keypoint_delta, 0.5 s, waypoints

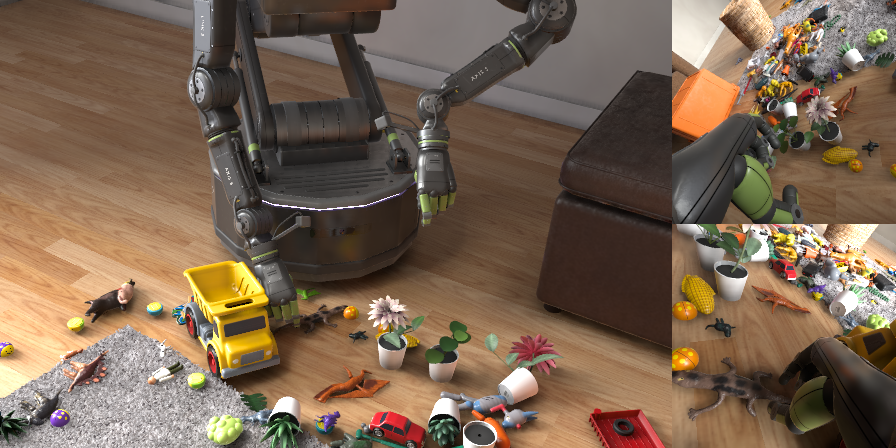R -53 1091 1361, 25 97 7, 27 0 -96, 12, tips 15 28 124, 15 65 125, 6 44 74, -10 41 66, -22 39 60. L 204 847 1386, 0 100 1, -3 -1 100, 31, tips 16 -15 107, 16 -78 107, 6 -44 74, -10 -40 66, -21 -39 60. Camera 1119, 2 53 85, 100 -3 0

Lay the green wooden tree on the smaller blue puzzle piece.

R501514501504499497501499506t500501500i500500500m500500500r500500500l500500499 L500500500500500505500500496t500501500i500500500m500500500r500500500l500500500
